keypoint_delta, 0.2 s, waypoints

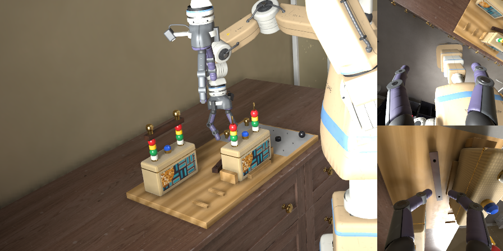R 33 743 1624, 3 98 -18, 80 -13 -58, 32, tips 0 -25 146, 0 24 147. L 0 384 1130, 0 100 0, 19 0 98, 126, tips 0 75 146, 0 -74 147. Base. Camera 858, -5 39 92, 99 12 0

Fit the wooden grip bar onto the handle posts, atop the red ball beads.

R501525502496498491502498500t500500500i500499499 L500500500500499500500499500 B500500500
